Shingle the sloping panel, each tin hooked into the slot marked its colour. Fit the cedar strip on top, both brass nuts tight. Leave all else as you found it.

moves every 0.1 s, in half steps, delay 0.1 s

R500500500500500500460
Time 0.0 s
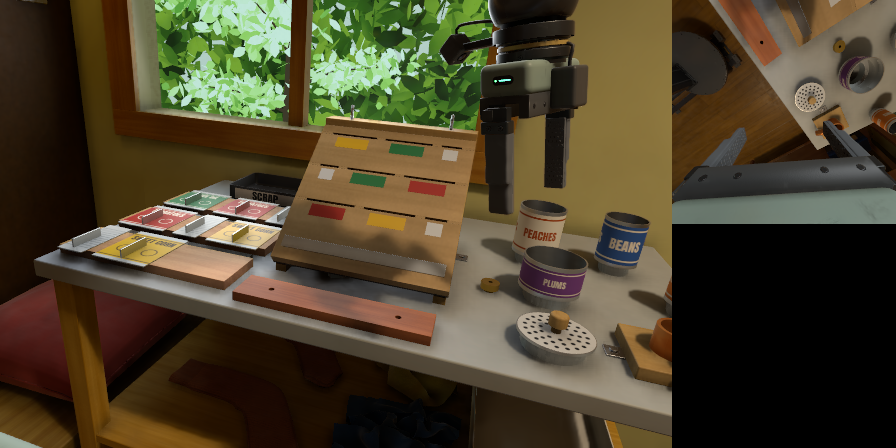C520 R550533361516598492572494569110e476434317

R491502505502502501460
R478506517504508502460
R458512534506514502460
R435520553510522502474
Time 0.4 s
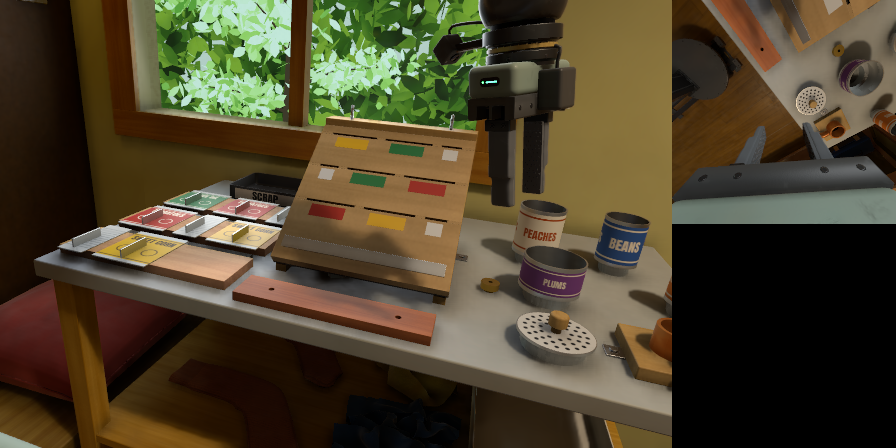C520 R545534365515599493576493565030e474434318

R419522564514526504500
R416524567516528504500
R416524567516528504500
R413524568515528506500
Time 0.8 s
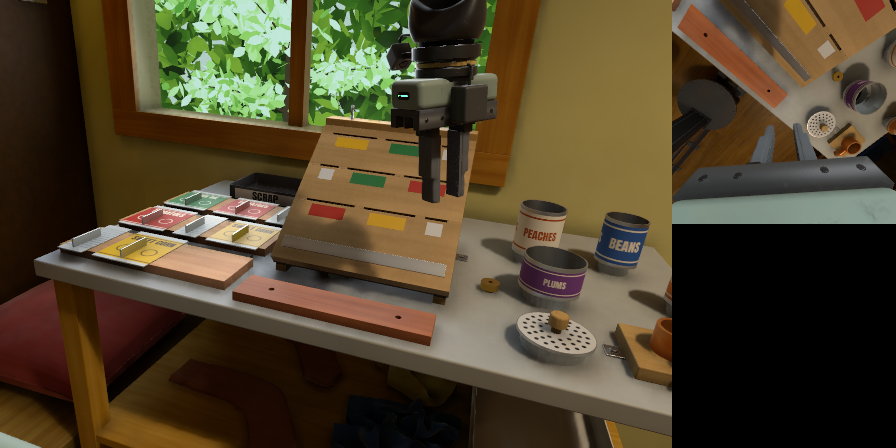C520 R527540379512599501588489547027e468433321

R413524568515528506500
R415524569516528504500
R415524569516528504500
R415524569515528506500
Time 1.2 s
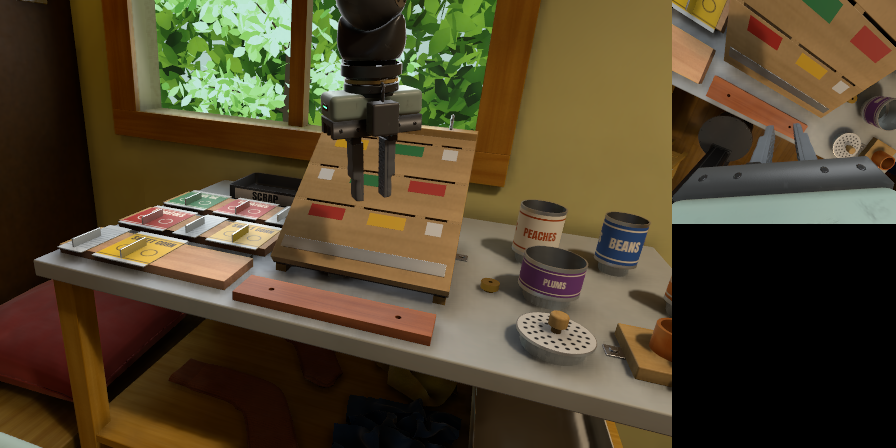C520 R508545394509599511596488525027e462434326

R416524567513528505500
R416524567514528504500
R415524569516528504500
R415524569515528506500
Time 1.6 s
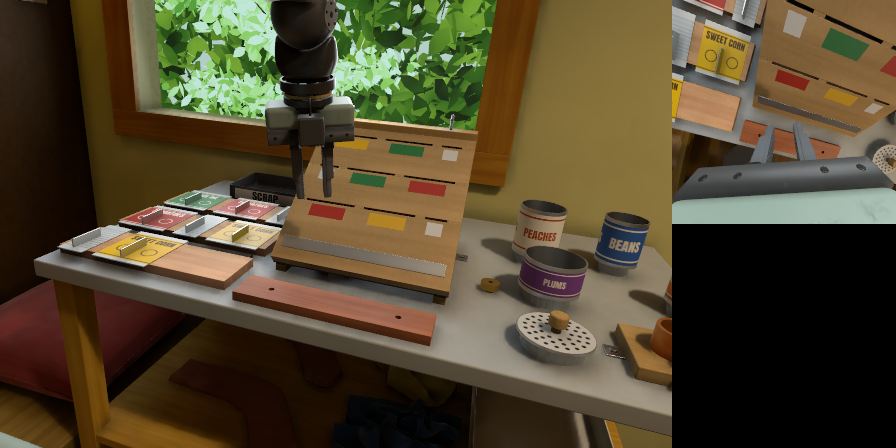C520 R489550409509598519599490503027e455437333

R417524569515528506500
R421526571516528504500
R426530573516526504500
R433536578513524505500
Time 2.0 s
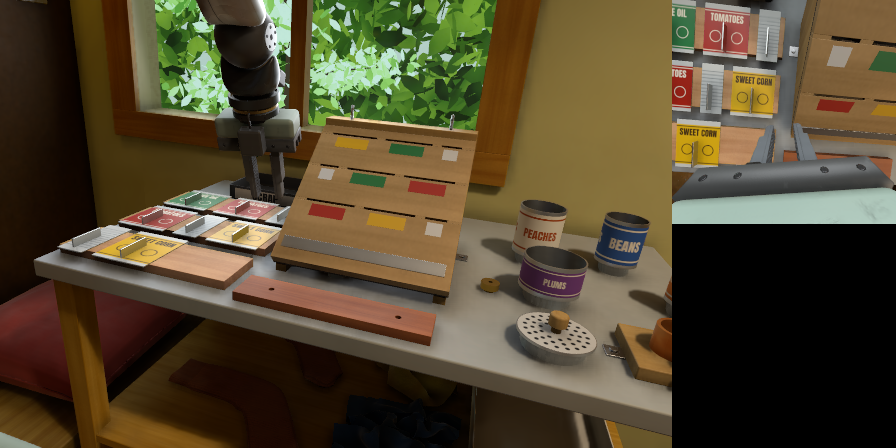C520 R471556424510596528598495481027e445442341

R448544574511520505500
R464552561509514504500
R481546540505508504500
R494536519
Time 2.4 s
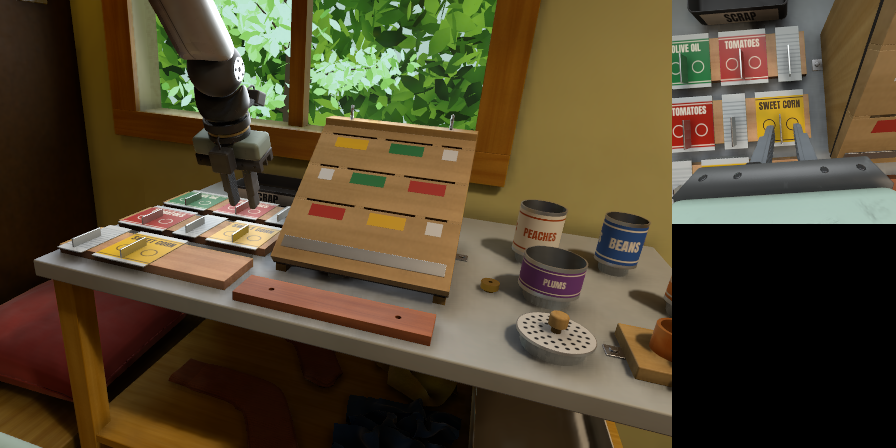C520 R462566437510594532595500469027e439452352

R500522504
hold
hold
hold
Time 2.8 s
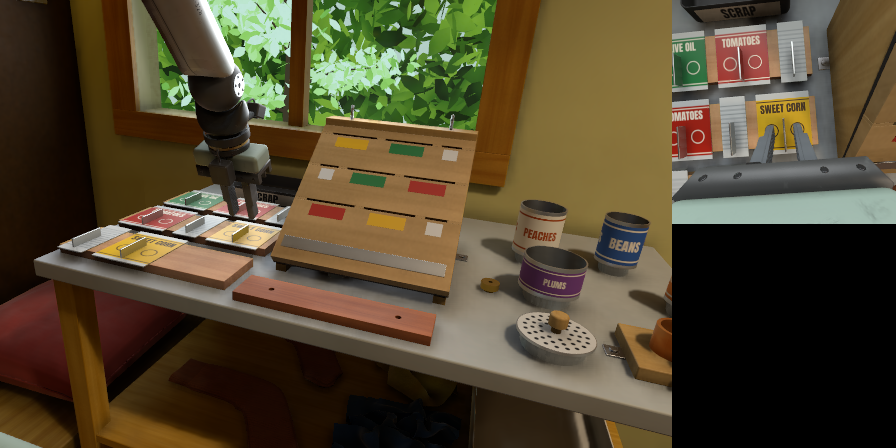C520 R462569438510594532595500469027e440454353

hold
R499496497
R497492492
R497492492
R499494493
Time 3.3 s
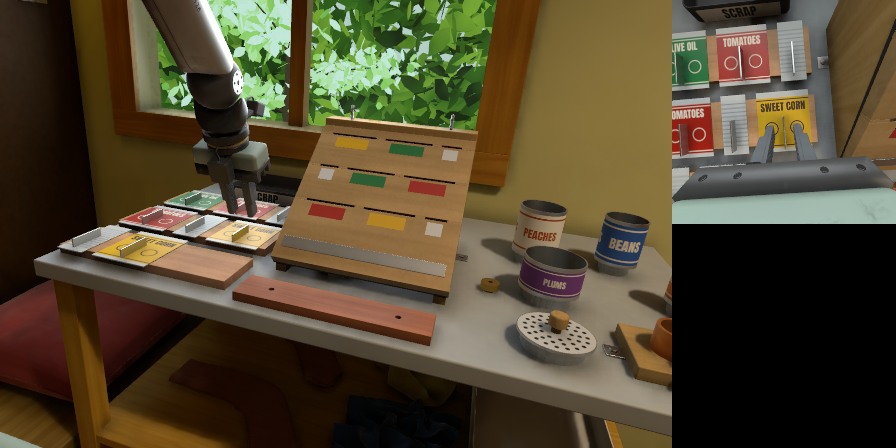C520 R462568437510594532595500470027e439453352

R498496495
R498498499
hold
hold
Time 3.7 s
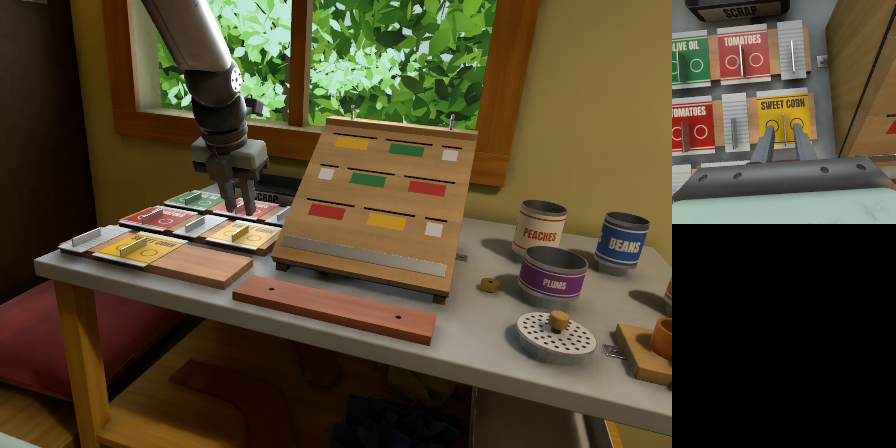C520 R462567436510594532595500470027e439452352

hold
R500510500
R500524500
R499538502
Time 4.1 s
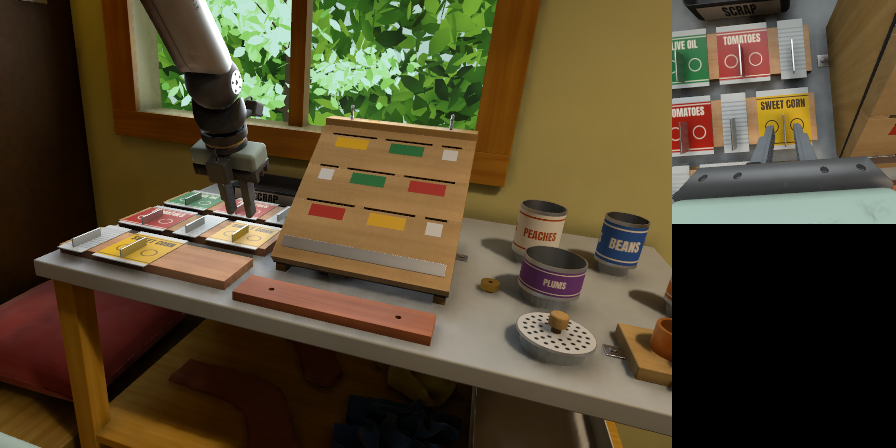C520 R462570436510594532595500470027e439453353

R501544503
R502536501
R500522500
R498510499
